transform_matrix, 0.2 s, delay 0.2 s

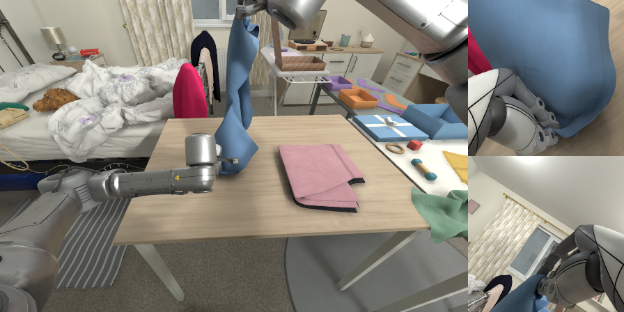R 737 87 1234, 75 34 -57, 52 24 82, 0, tips 19 51 132, 24 67 134, 5 56 138, -11 57 132. L 606 158 778, 9 1 -100, -99 -14 -9, 0, tips 17 -41 135, 26 -53 135, 5 -54 135, -11 -51 132. Base. Camera 139 15 1257, 75 13 -65, 16 -99 0
right matrix: -0.419 0.518 0.746 0.737 0.908 0.241 0.343 0.087 -0.002 0.821 -0.571 1.234; gripper: 0.000; thumb: 0.019 0.051 0.132; index: 0.024 0.067 0.134; middle: 0.005 0.056 0.138; ring: -0.011 0.057 0.132
left matrix: 0.142 -0.986 0.090 0.606 -0.990 -0.141 0.014 0.158 -0.001 -0.091 -0.996 0.778; gripper: 0.000; thumb: 0.017 -0.041 0.135; index: 0.026 -0.053 0.135; middle: 0.005 -0.054 0.135; ring: -0.011 -0.051 0.132
base: 0.000 0.000 0.000

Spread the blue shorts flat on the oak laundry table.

right thumb: 0.022 0.079 0.116; index: 0.023 0.055 0.130; middle: 0.006 0.041 0.130
left matrix: 0.142 -0.986 0.093 0.606 -0.990 -0.141 0.014 0.159 -0.001 -0.094 -0.996 0.782; thumb: 0.022 -0.079 0.116; index: 0.019 -0.033 0.125; middle: 0.006 -0.045 0.129
